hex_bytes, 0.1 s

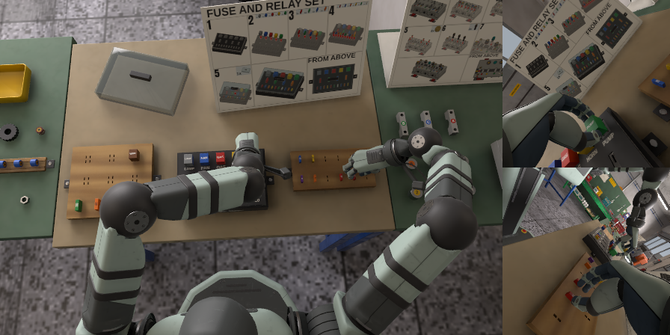R 269 981 299, -8 100 -1, -100 -8 -5, 15, tips 12 25 105, 20 53 105, 5 53 105, -8 34 55. L -3 958 346, 3 100 2, 8 1 -100, 21, tips 12 -22 104, 20 -55 105, 5 -56 104, -8 -36 47. Base. Camera 1897, -1 95 31, 100 1 0

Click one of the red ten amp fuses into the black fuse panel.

8077F6820800800800D1380080080080080080080080080080080080080380C82C800800800ED1800800800800800800800800800800800800800800800
